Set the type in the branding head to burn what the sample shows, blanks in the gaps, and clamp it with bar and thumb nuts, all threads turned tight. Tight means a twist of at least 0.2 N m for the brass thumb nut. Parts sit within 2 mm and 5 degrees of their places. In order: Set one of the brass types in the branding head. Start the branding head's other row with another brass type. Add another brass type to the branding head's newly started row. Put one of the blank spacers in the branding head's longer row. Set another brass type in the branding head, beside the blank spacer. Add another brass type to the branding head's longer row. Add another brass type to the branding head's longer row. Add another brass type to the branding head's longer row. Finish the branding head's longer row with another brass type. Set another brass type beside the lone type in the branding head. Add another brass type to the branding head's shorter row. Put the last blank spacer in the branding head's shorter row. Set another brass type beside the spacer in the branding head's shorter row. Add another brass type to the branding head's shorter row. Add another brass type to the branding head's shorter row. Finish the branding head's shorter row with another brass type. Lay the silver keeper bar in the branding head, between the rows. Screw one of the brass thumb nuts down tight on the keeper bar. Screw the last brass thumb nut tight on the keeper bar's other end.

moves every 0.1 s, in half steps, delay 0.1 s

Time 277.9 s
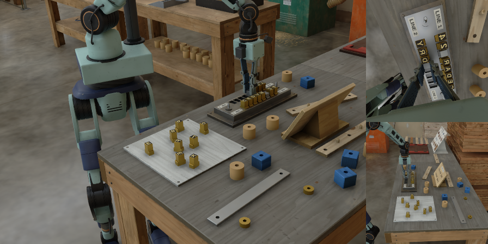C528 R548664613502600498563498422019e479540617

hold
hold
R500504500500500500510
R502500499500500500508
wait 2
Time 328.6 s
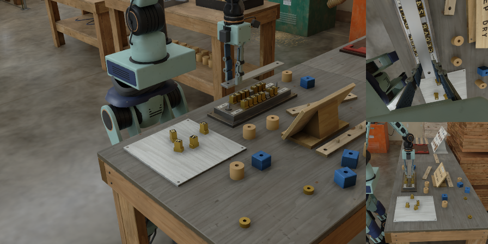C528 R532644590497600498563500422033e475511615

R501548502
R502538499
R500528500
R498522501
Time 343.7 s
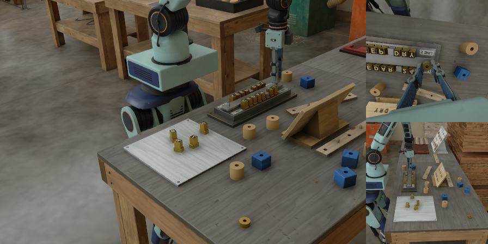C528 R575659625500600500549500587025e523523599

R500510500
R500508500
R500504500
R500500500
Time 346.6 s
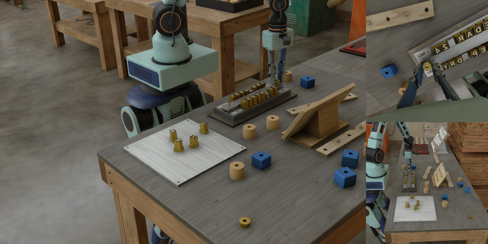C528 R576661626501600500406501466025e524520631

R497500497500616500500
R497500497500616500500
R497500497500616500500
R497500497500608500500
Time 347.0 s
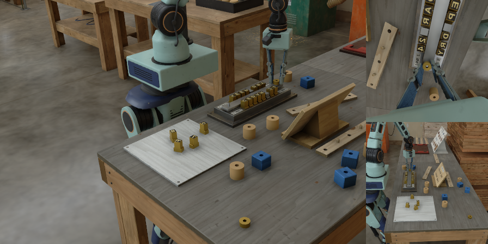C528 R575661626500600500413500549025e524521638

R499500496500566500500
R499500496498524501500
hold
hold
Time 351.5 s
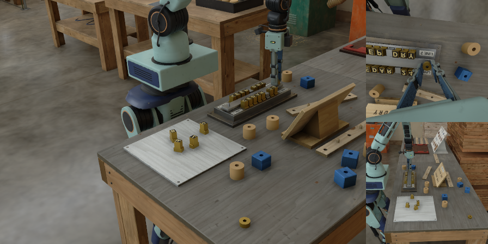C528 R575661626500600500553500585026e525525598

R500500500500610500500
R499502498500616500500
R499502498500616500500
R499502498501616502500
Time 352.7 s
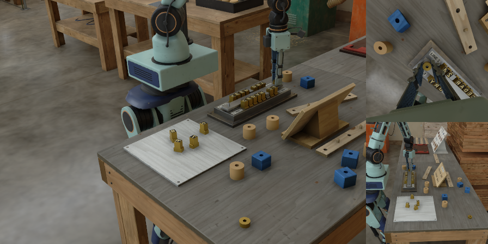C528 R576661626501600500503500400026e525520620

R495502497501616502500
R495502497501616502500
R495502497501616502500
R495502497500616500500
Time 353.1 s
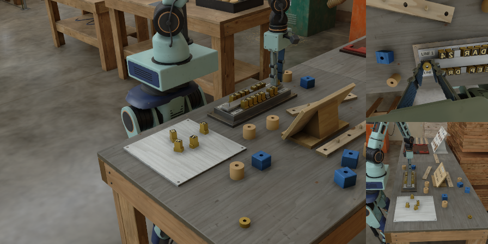C528 R576661626501600500425501434026e524520626

R495502497498614501500
R495502497498616501500
R497502497500616500500
R497500497500616500500
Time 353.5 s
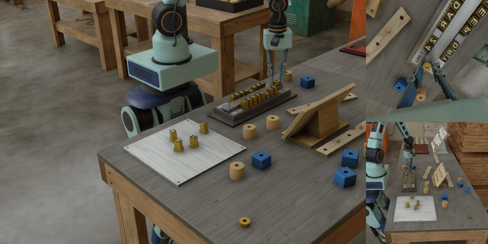C528 R575661626501600500401501515026e524520633

R497500497500616500500
R497500497500612500500
R497500497500578500500
R499500496499530502500
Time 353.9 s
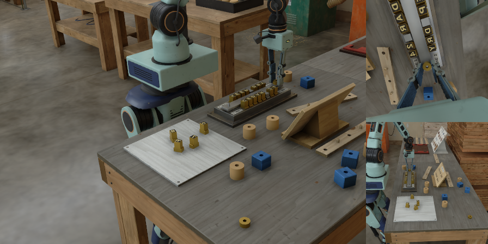C528 R575661626501600501444500583026e524521640

R499500496499506502500
hold
R500500500500500500500
hold
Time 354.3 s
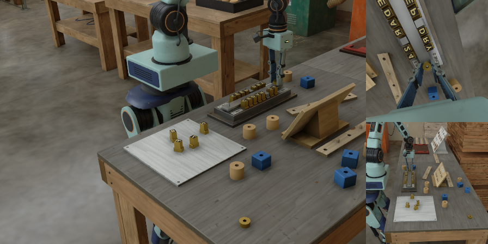C528 R575661626500600500450500587026e524522642

hold
hold
R499500498500498500512
hold
hold
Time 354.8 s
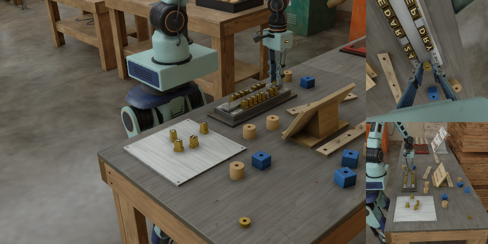C528 R575661626500600500450500586030e524522642

hold
hold
R500500500500470500500
R499500498500424500500
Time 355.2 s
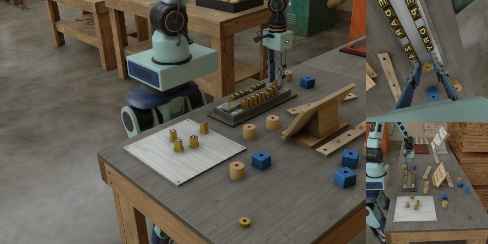C528 R575661626500600500447500585038e524522642

R499500496500396500500
R499500498500388500500
R500500500500388500500
R501500502500386500500
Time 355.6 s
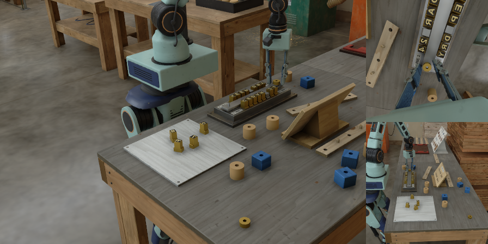C528 R575661625500600500403500524038e524520635

R500500500500388500500
R500500500500388500500
R500500500500386500500
R501500502500388500500
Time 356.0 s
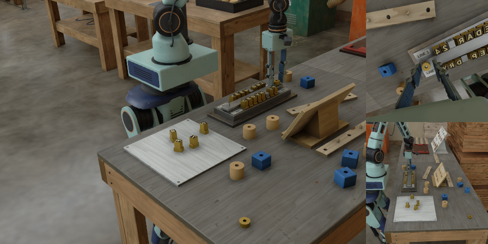C528 R575661625500600500418500443038e524520629

R501500502500388500500
R500500500498386501500
R500500500500386500500
R500500500500388500500
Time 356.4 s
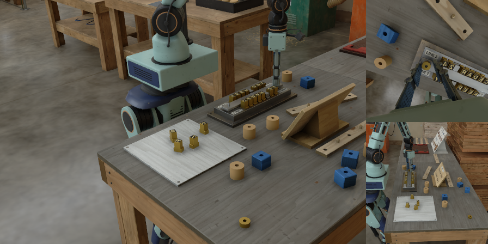C528 R575661625500600500490500401038e524520622

R500502500500390500500
R501502502500388500500
R501500502500388500500
R500498500500388500500
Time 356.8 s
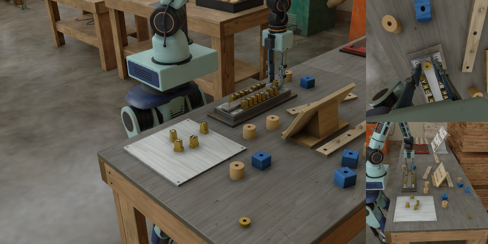C528 R575661626500600500567500426038e525521615

R500500500500386500500e501504473
R500500500500388500500
R501500502500388500500
R500500500499388498500
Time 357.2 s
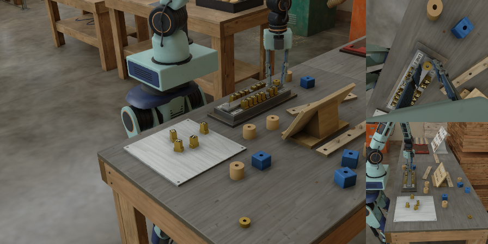C528 R575661626500600500600500502038e525522609

R500500500499388498500
R498500501500388500500
R500500500500408500500
R500500500500442500485
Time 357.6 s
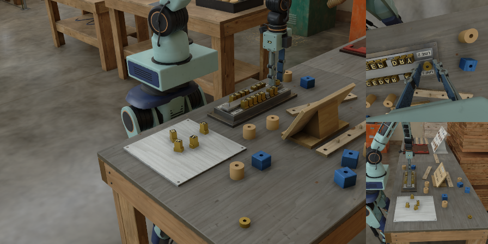C528 R575661625500600500565500576038e525524600

R500500500500470500500
hold
R500500500
hold
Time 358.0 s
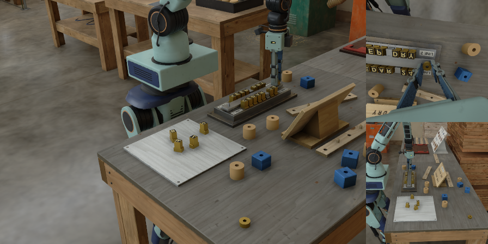C528 R575661626500600500549500587026e525525597

R500500500500530500500
R500502500500578500496
R500502500500608500500
R499502498500616500500
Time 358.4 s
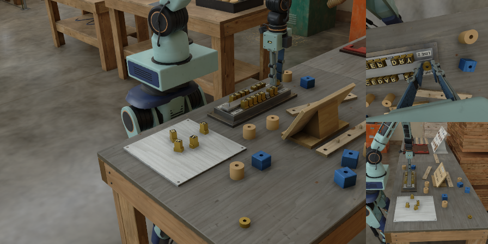C528 R575661626500600500578500563026e525524600

R499502498501614502500
R499502498501616502500
R499502496498616501500
R497502497498614501500
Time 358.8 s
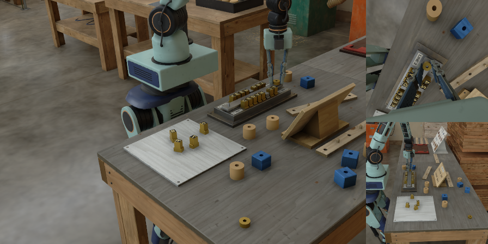C528 R575661626501600501598500481026e525522608

R497502497501616502500
R497502497501616502500
R497502497501616502500
R497502497499616502500
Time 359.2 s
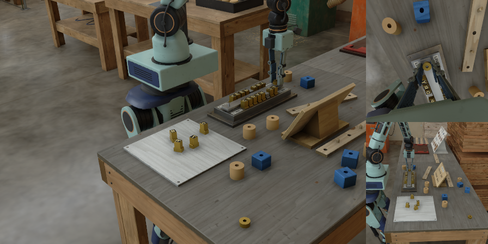C528 R576661626501600500549500413026e525520616

R495502497499616502500
R495502497501616502500
R495502497500616500500
R495502497501616502500
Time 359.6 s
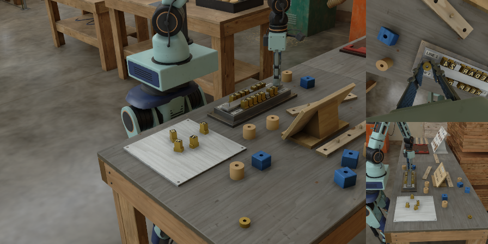C528 R576661626501600500464501407026e525520622

R495502497501616502500
R495502497500616500500
R495502497498614501500
R495502497501614502500
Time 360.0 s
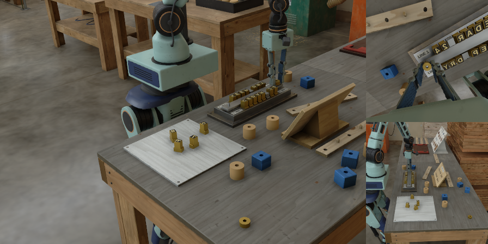C528 R576661626501600500405501468026e524520629

R495502497500614500500
R497502497498616501500
R497502497498616501500
R497502497500616500500
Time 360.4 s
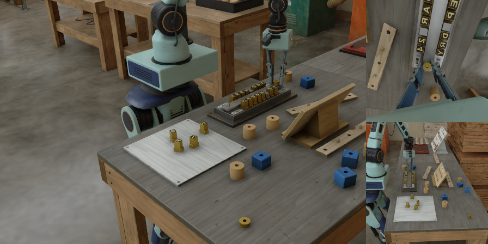C528 R575661626501600500414500551026e524521636

R497500497500586500500
R499500496498538501500
hold
hold
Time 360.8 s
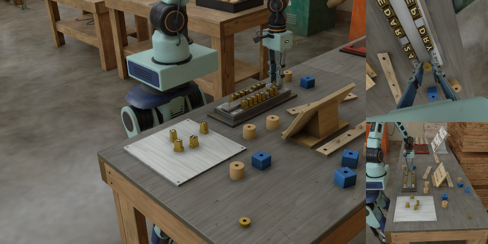C528 R575661626501600500449500586026e524521641

R500500500500500500500
hold
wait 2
R500500500500498500512
hold
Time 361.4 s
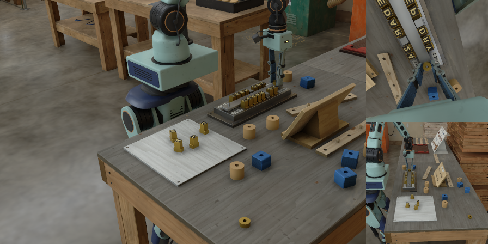C528 R575661626501600500450500586026e524521641

R500500500500500500500
hold
R500500500500496500500
R499500498498458501500
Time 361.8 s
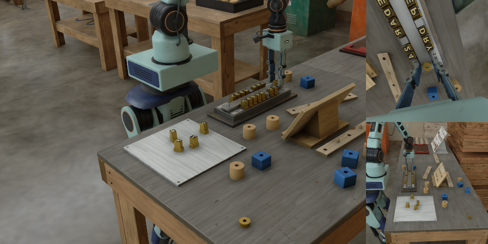C528 R575661626501600500449500586038e524521641

R499500496499412502500
R499502498501390502500
R500502500500386500500
R498500501500388500500
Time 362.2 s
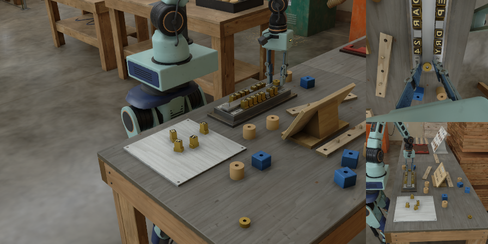C528 R575662625500600500412500548038e525521637

R500498500500388500500
R502500499500386500500
R500500500501388502500
R500500500501386502500
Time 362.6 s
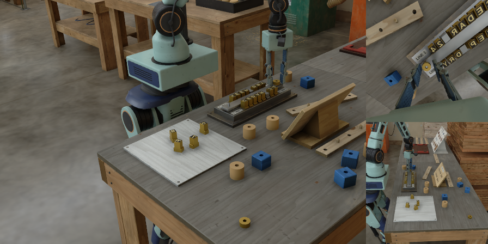C528 R575662625501600500406500466038e525520630

R500500500500388500500
R501500502500388500500
R501500502500388500500
R500500500500388500500
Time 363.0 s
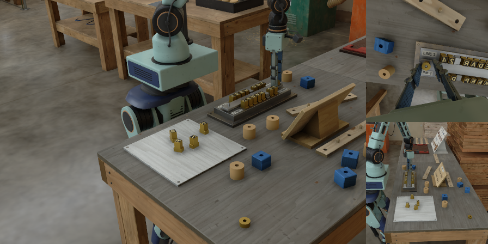C528 R575661625500600500464500407038e525520623

R500500500500386500500
R500500500500388500500
R501500502500388500500
R501500502500388500500
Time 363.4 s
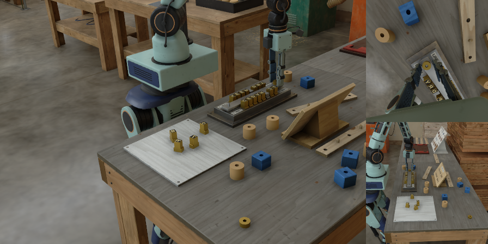C528 R575662625500600500547500412038e525520616

R500500500500388500500
R500500500500386500500e501506473
R500500500500386500500
R499500502500386500500
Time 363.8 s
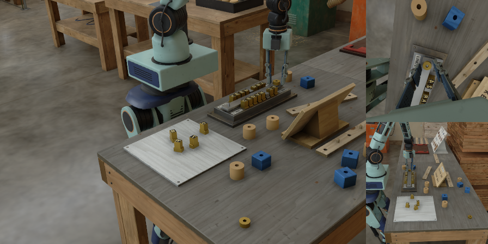C528 R575662625500600500597500477038e525522609

R498500501500390500500
R500500500499388498500
R500500500499392498500
R500502500500418500500
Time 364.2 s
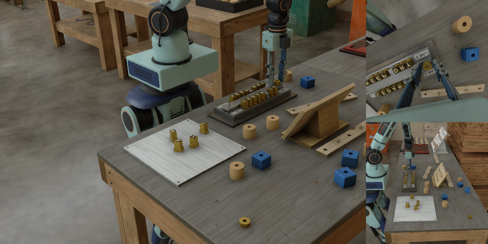C528 R575661626500600500581500558038e525524601

R500500500500450500484
R501500502500478500500
R498500501500494500500
hold
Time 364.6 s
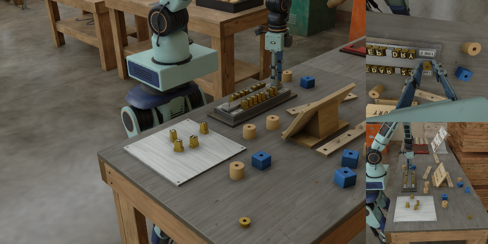C528 R575662625500600500549500587028e525526597

R500500500500506500500
R500500500500544500500
R500500500500590500500
R500500500501612502500
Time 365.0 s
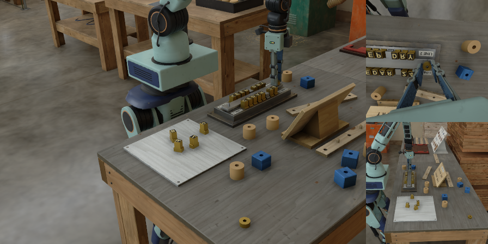C528 R575662626500600500560500580026e525525598

R499502498501616502500
R499502498500614500500
R499502498500614500500
R499502496500614500500
